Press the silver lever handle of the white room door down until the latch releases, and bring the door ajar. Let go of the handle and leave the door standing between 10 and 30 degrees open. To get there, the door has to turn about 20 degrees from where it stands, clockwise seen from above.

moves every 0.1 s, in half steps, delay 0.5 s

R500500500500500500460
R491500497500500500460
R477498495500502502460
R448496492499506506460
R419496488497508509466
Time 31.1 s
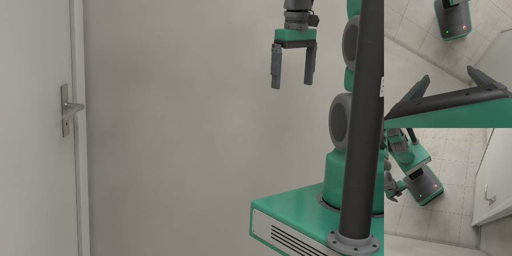C516 R569572622500600500417500444110e583495531

R401496485498508510500
R388494482498510512500
R386494483498512514500
R386496483496512515500
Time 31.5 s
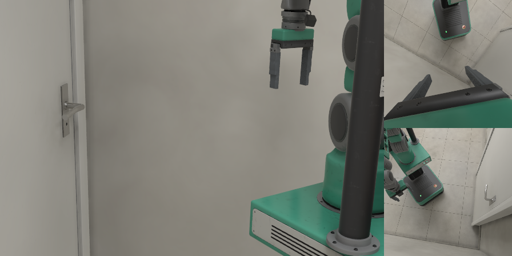C516 R565572622499600500416499445095e583495530

R384498483496512515500
R384498483496512515500
R384498483496512517500
R386500485496512517500
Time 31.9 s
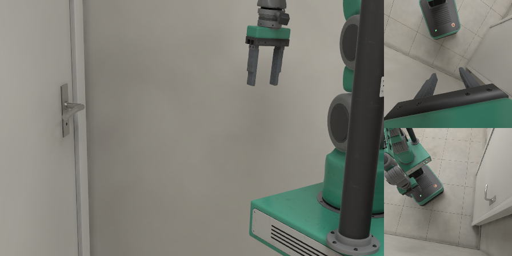C516 R545571618493600499413493451066e581495532

R384500485496514517500
R383500485496514517500
R383500485497514519500
R383500485497516519500
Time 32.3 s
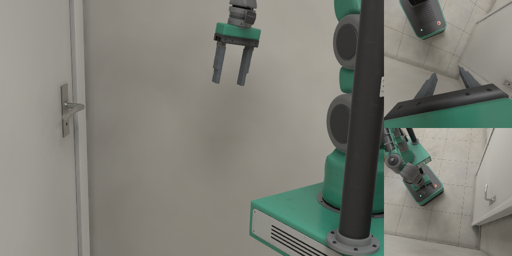C516 R522570615484599498410484459066e577496537

R383502485497518521500
R383504487497518521500
R383506489497518523500
R381508491495520523500
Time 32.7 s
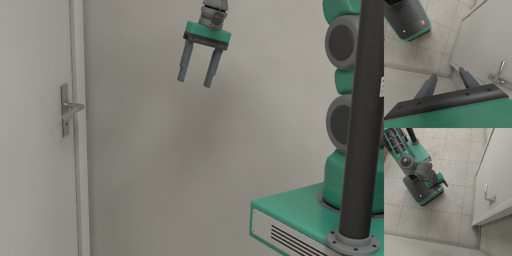C516 R498570612474596498409474468066e571498542

R381512491496522525500
R384512493496524527500
R390516496496526529500
R399520499497526531500
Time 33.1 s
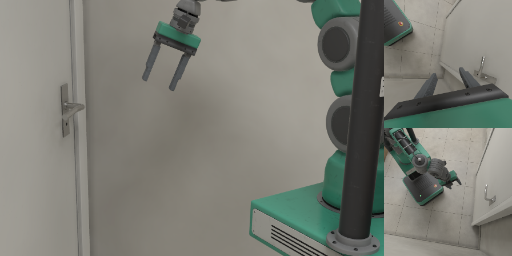C516 R472571609460591500410460481066e562502545

R417524502496526529500
R438522505496522527500
R460518506497518521500
R477514506498512514500
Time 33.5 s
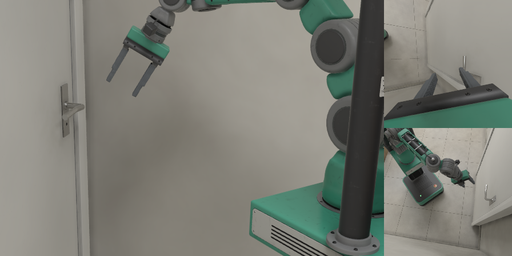C516 R448574607445583505416445497066e555505546

R488506504501508508500
R496504503
hold
hold
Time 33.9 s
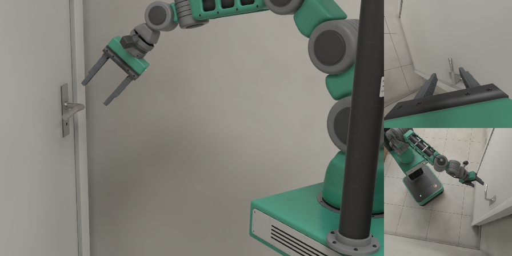C516 R435578608433573511428432512066e551507545

R486512502500500500481
R468526503
R446548506498500500500
R435560510
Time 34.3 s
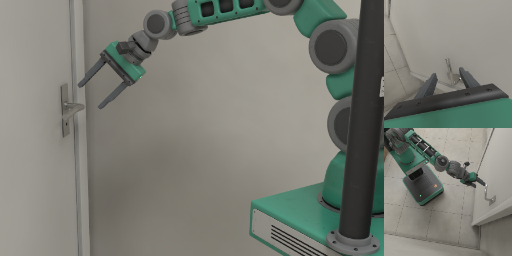C516 R433579608431571514431429514066e551507545

R439562511
R449552510500500502460
R465532507500500502460
R479520505500500502462
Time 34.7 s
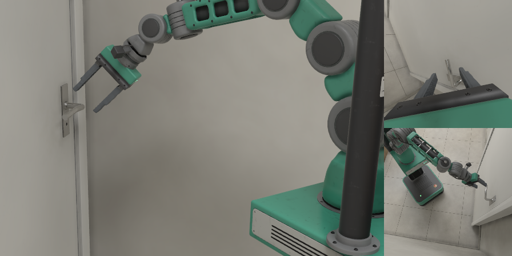C516 R427584609431571514430430514058e546512547

R490508501
hold
R500502500
hold
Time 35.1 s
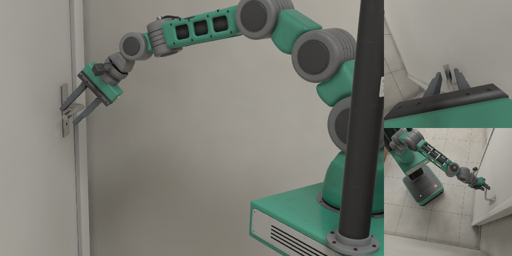C516 R416595611431571513430430515029e537522552

hold
R500512500
R500522502500502500500
R501534506512504498500
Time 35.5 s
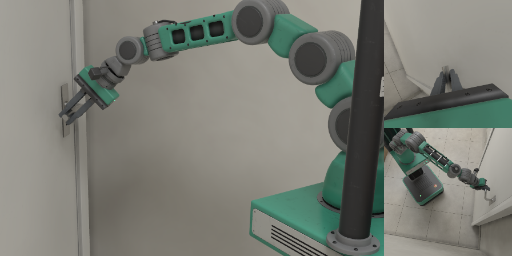C516 R415596611431571513431429513016e536524552

R501546510525504494500
R504552514531504491500
R504552516533504491500
R505550519533504491500
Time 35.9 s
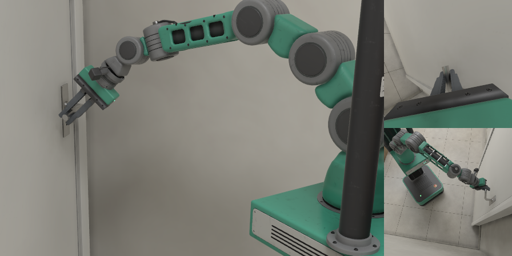C516 R415596611430570513431429512016e536524553

R506550523535506491500
R506548525535506491500
R507548531535504491500
R507546533535504491500
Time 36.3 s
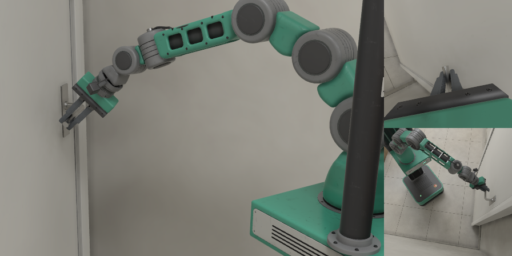C516 R415600612432568527429430497016e535522548

R507542535531504491500
R506536529518504495500
R508532525508504497500
R511528521
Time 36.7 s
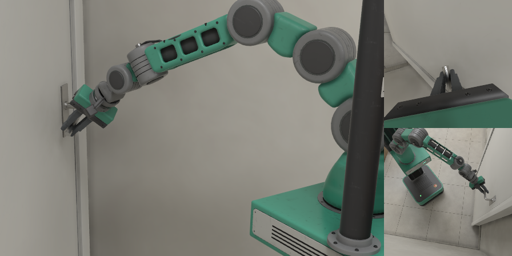C516 R416606616436560548425439477016e531524542

R521528517498506498500
R532528513496508499500
R546526507496510499500
R555526504496512499500
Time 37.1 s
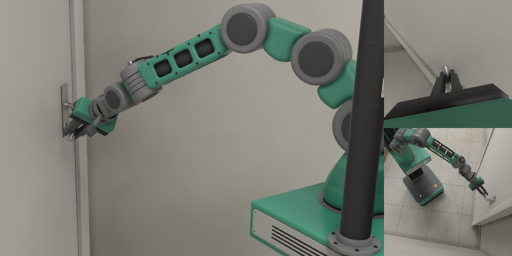C516 R416608618438553558423446467016e529526540

R562522497494514499500
R567518488484516500500
R569514477472516504500
R570508467465516507500
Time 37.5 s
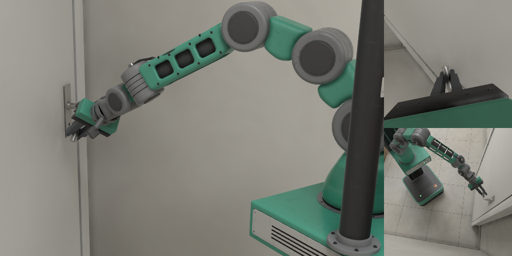C516 R420608618439552560422446468016e530524539

R571506463461516510500
R571504461459516512500
R571502459457516512500
R566502458459516512500
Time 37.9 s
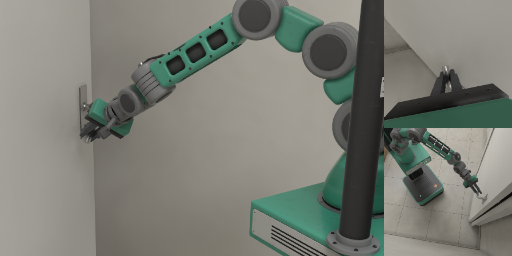C516 R432607613443556561421442479016e537516535

R564502458459516512500
R559502459462516514500
R557502459464514514500
R549504462468512513500
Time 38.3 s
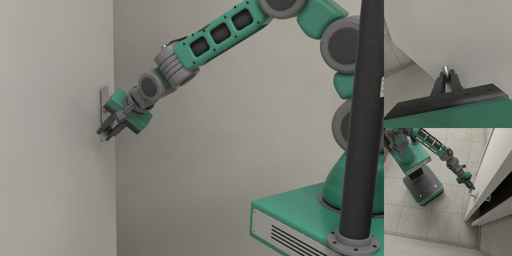C516 R445603603443564551426433501016e550506531

R542506467471512510500
R533506475481512507500
R527506480488510504529
R518506485
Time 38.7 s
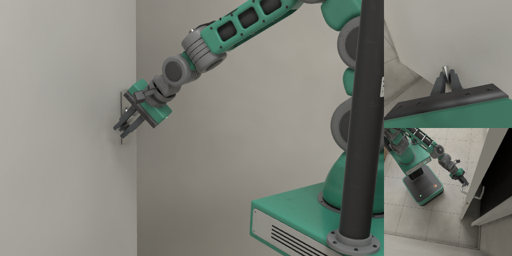C516 R457598595440569540434429523016e563499527

R511506490494506501500
R505506495
hold
hold
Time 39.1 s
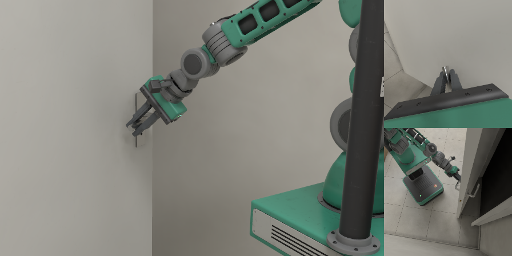C516 R464596589439570537439428534016e571496523

hold
hold
hold
hold
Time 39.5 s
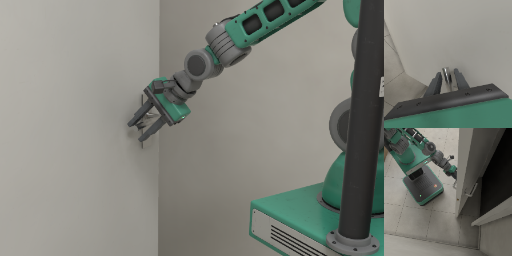C516 R466597588439571537440429537041e572496522

hold
R500500502
hold
R500500502
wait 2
R509490495500500500535
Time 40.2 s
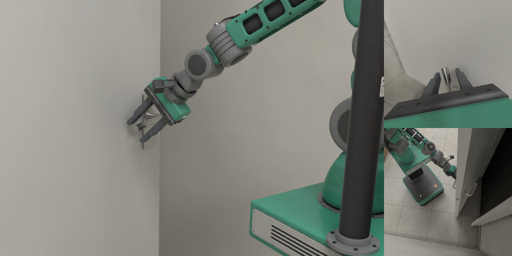C516 R466597588439571537440429537045e572496522

R522476487
R541452476
R556434467
R565424462
R563428462
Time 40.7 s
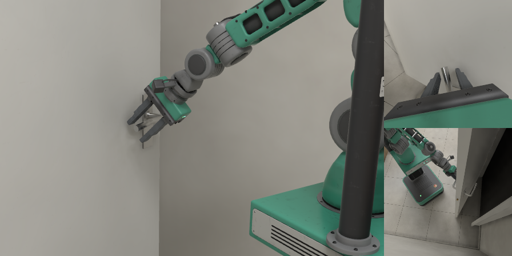C516 R466596588439571537440429537045e573496521

R548444471
R532464481
R515484492
hold
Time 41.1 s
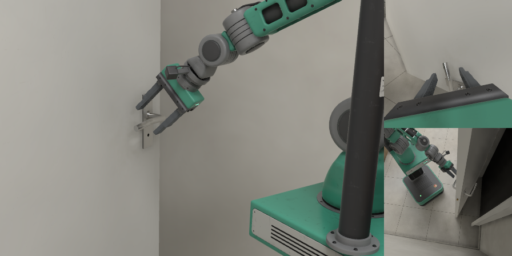C516 R475586582439570537440429537070e583494515

hold
hold
hold
hold
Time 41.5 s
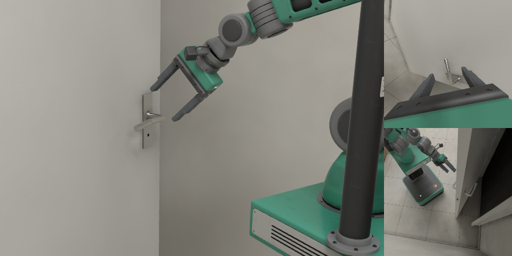C516 R484576577439570537440429537080e598494505

hold
hold
hold
hold
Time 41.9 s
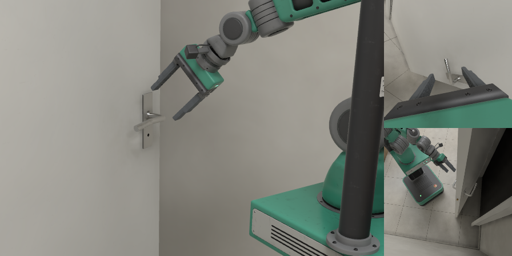C516 R484576577439571537440429537080e598494505

hold
hold
hold
hold
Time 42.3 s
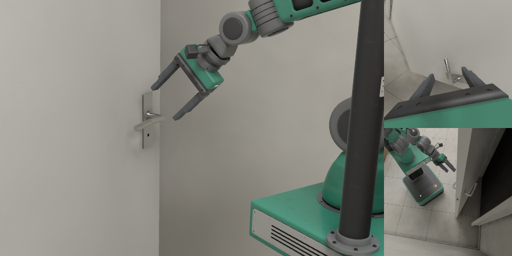C516 R484576577439571537440429537080e598494505

done
